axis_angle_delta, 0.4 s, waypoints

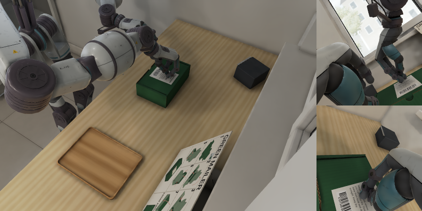R 581 84 106, 1 0 -100, 79 61 1, 0, tips 19 63 146, 34 54 151, 3 64 154. L 455 174 150, 74 -9 -67, -67 8 -74, 30, tips 21 -33 154, 30 -83 154, 5 -83 155. Base. Camera 868 -728 928, -23 59 -78, 92 39 2

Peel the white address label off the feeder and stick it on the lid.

right position: -0.8 0.0 -1.2; rotation: 0.10 0.97 0.20 0.1; thumb: -0.1 -1.3 0.5; index: -0.1 1.0 0.5; middle: 0.1 0.1 0.1
left position: -0.1 -0.1 -0.1; rotation: 0.47 0.07 0.88 0.2; gripper: 3.1; thumb: 0.0 0.0 0.0; index: 0.0 0.0 0.1; middle: 0.0 0.1 0.0
base: 0.0 0.0 0.0
